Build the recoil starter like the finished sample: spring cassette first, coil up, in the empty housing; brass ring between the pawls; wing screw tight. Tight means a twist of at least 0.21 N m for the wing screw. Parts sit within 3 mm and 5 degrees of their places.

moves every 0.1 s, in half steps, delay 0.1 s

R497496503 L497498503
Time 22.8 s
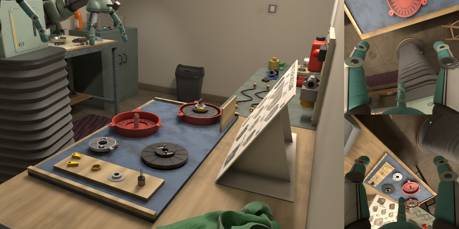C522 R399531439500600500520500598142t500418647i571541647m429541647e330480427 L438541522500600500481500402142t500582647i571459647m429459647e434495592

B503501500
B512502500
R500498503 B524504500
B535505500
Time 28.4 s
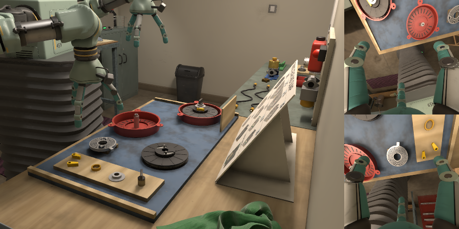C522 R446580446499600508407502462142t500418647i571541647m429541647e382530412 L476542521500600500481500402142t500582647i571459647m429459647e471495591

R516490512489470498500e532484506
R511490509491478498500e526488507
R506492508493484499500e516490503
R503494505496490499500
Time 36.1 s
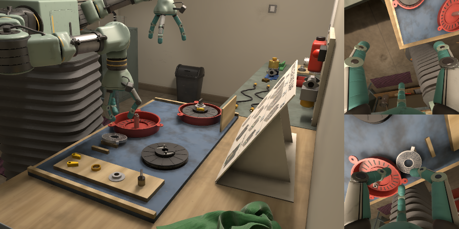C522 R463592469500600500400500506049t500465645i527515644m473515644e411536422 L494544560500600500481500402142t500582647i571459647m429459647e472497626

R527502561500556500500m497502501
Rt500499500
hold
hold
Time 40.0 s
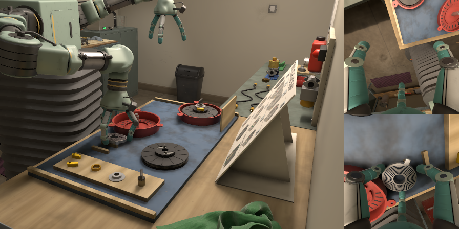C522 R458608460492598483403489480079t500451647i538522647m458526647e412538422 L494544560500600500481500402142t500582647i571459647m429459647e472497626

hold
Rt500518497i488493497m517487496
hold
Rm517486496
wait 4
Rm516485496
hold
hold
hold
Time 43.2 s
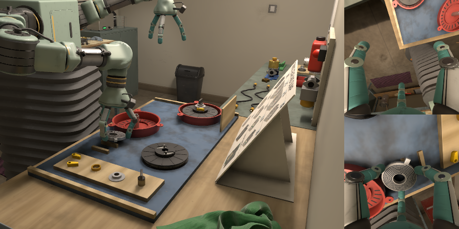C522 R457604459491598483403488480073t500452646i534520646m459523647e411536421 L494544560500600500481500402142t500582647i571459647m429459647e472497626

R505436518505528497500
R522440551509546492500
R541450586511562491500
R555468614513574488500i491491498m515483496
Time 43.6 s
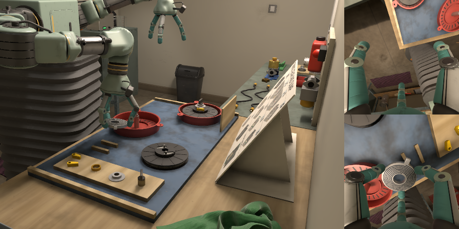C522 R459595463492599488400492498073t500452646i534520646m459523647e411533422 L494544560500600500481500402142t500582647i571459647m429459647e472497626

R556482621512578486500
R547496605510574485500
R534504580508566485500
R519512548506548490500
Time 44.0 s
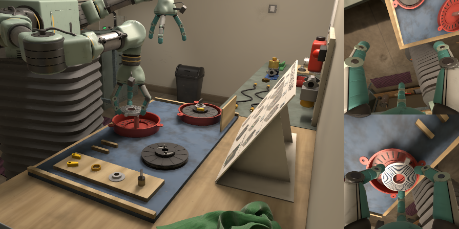C522 R469593484497600498411498545073t500452646i534520646m459523647e425539432 L494544560500600500481500402142t500582647i571459647m429459647e472497626

R509514526504528493500
R502512510
hold
hold
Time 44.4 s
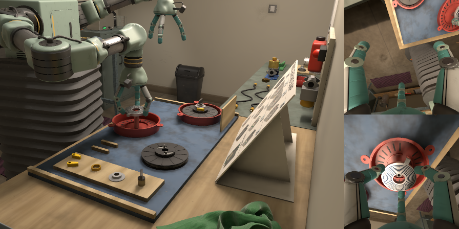C522 R471595487500600500417500556073t500452646i534520646m459523647e427543433 L494544560500600500481500402142t500582647i571459647m429459647e472497626

R499496502
hold
R499500502
R499520502
R500544503500502500500
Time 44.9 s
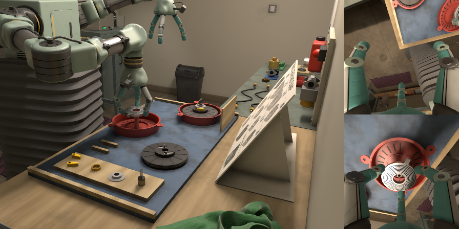C522 R471596487500600500417500556073t500452646i534520646m459523647e426543433 L494544560500600500481500402142t500582647i571459647m429459647e472497626

R497554503
R497546503
R499526502
hold
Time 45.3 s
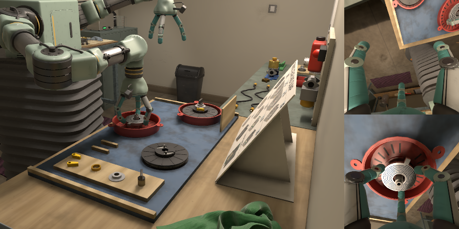C522 R471604488500600500418500557073t500452646i534520646m459523647e426548434 L494544560500600500481500402142t500582647i571459647m429459647e472497626

hold
R496496502i492491497
hold
hold
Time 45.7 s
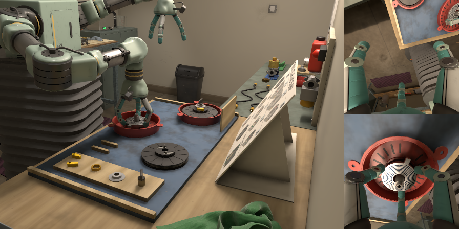C522 R471605488500600500418500557074t500452646i534519646m459523647e426549434 L494544560500600500481500402142t500582647i571459647m429459647e472497626

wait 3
R499498502500498500500
hold
R497502500
R497506500
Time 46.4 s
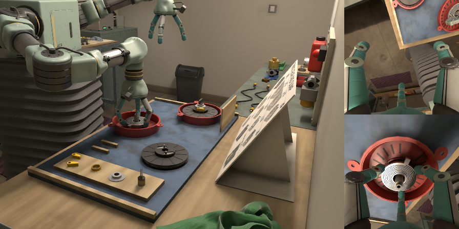C522 R471605488500600500417500556074t500452646i534519646m459523647e426549434 L494544560500600500481500402142t500582647i571459647m429459647e472497626

R497510500
R499508502
R499504502
R499502502t500513498i494494498m512489497
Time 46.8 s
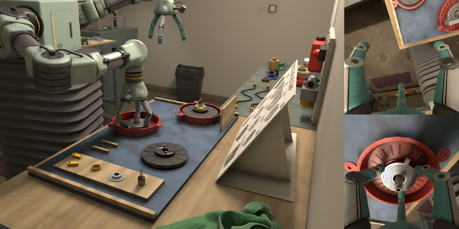C522 R471607487500600500417500556073t500452646i534519646m459523647e425550434 L494544560500600500481500402142t500582647i571459647m429459647e472497626

Rt500504500i498498500m504496500
R499502502497500500500t500499500i501500500m499500500
Rt500498500i502501500m498501500
Rt500498500i503502500m497501500
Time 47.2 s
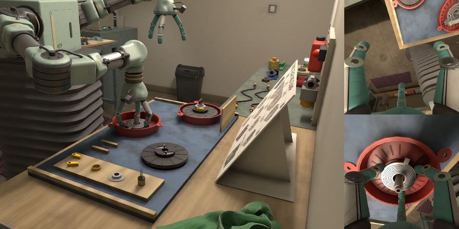C522 R471608487500600500417500556076t500449646i535520646m459524646e425550434 L494544560500600500481500402142t500582647i571459647m429459647e472497626

Rt500497500i503502500m495502501
Ri508505500m494503500
Rt500501500i508505500m494503500
Rt500501500m496502500
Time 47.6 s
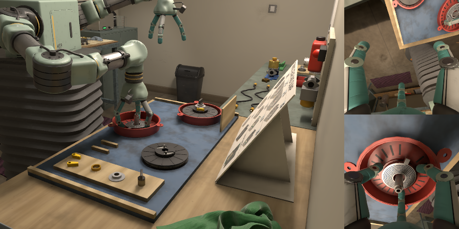C522 R471608487500600500417500556086t500446646i541523646m455526647e426550434 L494544560500600500481500402142t500582647i571459647m429459647e472497626

Rm501500500
R497494503
R497490503
R497482503
R499468502
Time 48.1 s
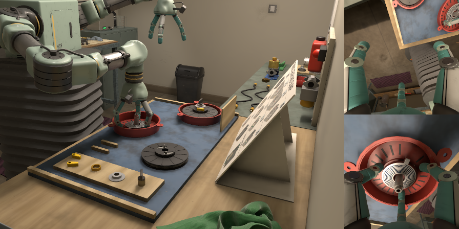C522 R471608488500600500417500556089t500448646i545526646m454526647e426550434 L494544560500600500481500402142t500582647i571459647m429459647e472497626

R497456500
R497448500
R497448500
R499458502
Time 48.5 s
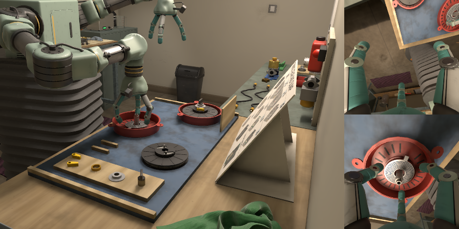C522 R471601488500600500417500556089t500448646i545526646m455526647e426546434 L494544560500600500481500402142t500582647i571459647m429459647e472497626

R499468502
R499480502
R499486502
R499492502
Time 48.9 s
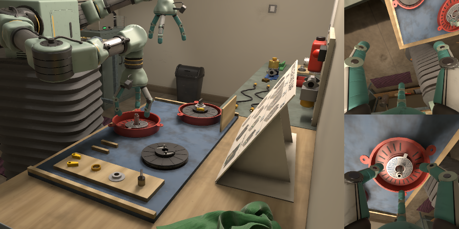C522 R471596488500600499417500556089t500448646i545526646m455526647e427543433 L494544560500600500481500402142t500582647i571459647m429459647e472497626

hold
hold
hold
R499508502500518500500
R500520503500540500500
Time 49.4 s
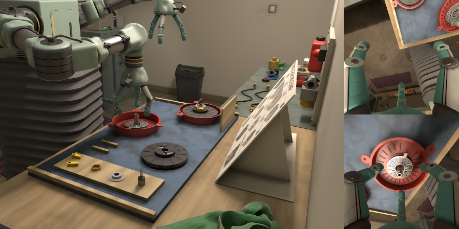C522 R471595488500600500417500556089t500448646i545526646m455526647e427542433 L494544560500600500481500402142t500582647i571459647m429459647e472497626

R503538505500564500500
R505548507501574498500e500562516
R502550507500558500500
R499540504500532500500
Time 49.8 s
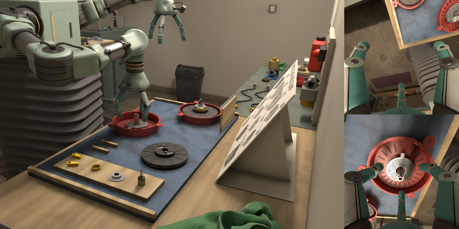C522 R472602488500600500442500582089t500448646i545526646m455526647e427551435 L494544560500600500481500402142t500582647i571459647m429459647e472497626

R499526502
R499516502t500504500i496498500m504498500
Rt500505500i495498500m504497500
Rt500505500i495498500m504497500
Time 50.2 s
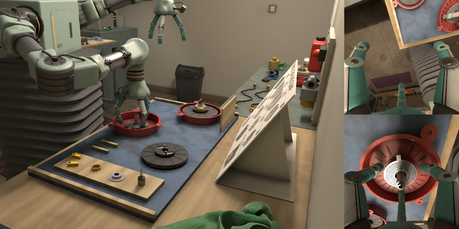C522 R472607488500600500450500586085t500450646i543525646m456525647e426554436 L494544560500600500481500402142t500582647i571459647m429459647e472497626

Rt500501500i499500500m501499500
Rt500504500i495497500m505497500
hold
Rt500501500i498499500m502499500
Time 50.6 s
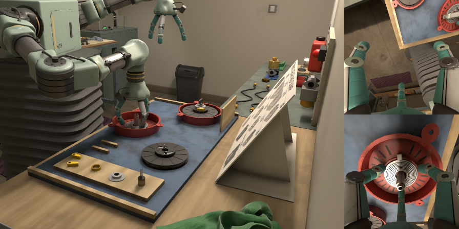C522 R472607489500600500449500586075t500454647i539523646m460523647e426554436 L494544560500600500481500402142t500582647i571459647m429459647e472497626

Rt500501500i501500500
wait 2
R497490500t500497500i503502500m497502500
R497482500t500497500
R497470500
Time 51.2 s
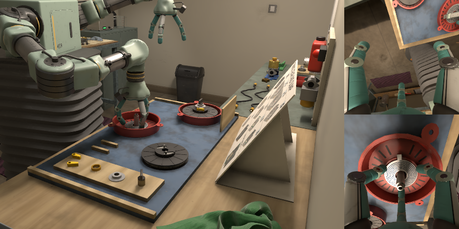C522 R472607488500600500449500586074t500455647i539522646m461522647e426554436 L494544560500600500481500402142t500582647i571459647m429459647e472497626

R499460502
R499452502
R499450502
R499460502500502500500
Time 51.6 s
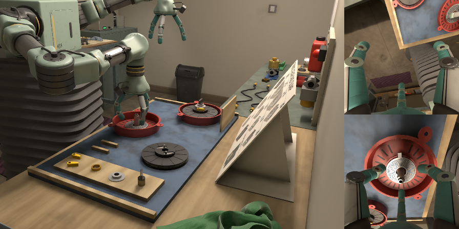C522 R472601488500600500449500586079t500452647i541524646m459524647e427550435 L494544560500600500481500402142t500582647i571459647m429459647e472497626

R499470502
R497480503
R499484502
hold
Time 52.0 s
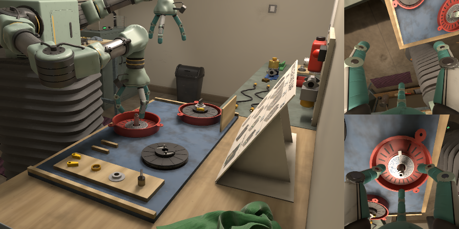C522 R472595488500600500450500587079t500452647i541524646m459524647e428547435 L494544560500600500481500402142t500582647i571459647m429459647e472497626

hold
hold
R506490484500498500500m501500500
R516484463500496500500t500504500i495497500m505497500
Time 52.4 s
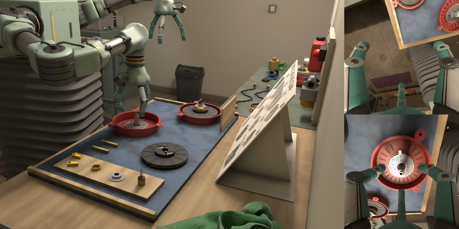C522 R472595488500600500450500587079t500452647i541524646m459524647e428546435 L494544560500600500481500402142t500582647i571459647m429459647e472497626

R536478425500494500500t500503500i498499500m502499500
R554480396500490500500t500504500i496497500m504497500
R568484368498488499500t500500501i501500500m499500500
R573490359498488499500t500499500
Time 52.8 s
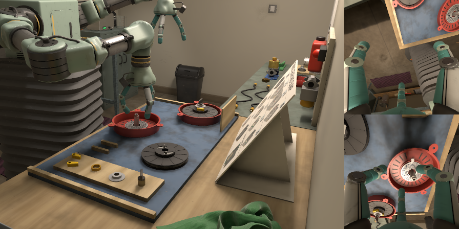C522 R479592475499600500446500584071t500456647i538522646m462522647e425543432 L494544560500600500481500402142t500582647i571459647m429459647e472497626

R572498353498488499500t500499500m499501500
R571504358501488498500
R564514372500488497500
R554522396498490499500
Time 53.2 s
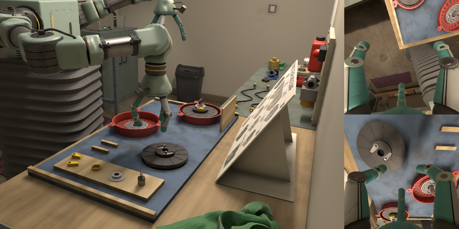C522 R494592447500600501440499580074t500455647i539522646m461522647e425537431 L494544560500600500481500402142t500582647i571459647m429459647e472497626

R535528432498492499500
R519526463498494499500
R508516488
R501506498
